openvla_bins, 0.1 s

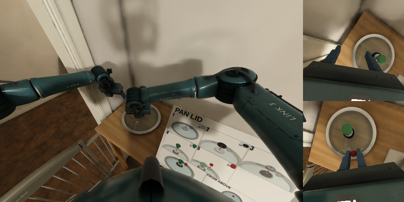R -59 71 567, 0 40 92, 100 0 -1, 19. L -209 -31 644, 6 39 92, 98 13 -12, 75. Base. Head 0 42. Camera 1430, 0 -74 -67

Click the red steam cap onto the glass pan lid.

121 137 133 130 130 128 0 128 128 128 128 128 128 174 128 128 128 128 128
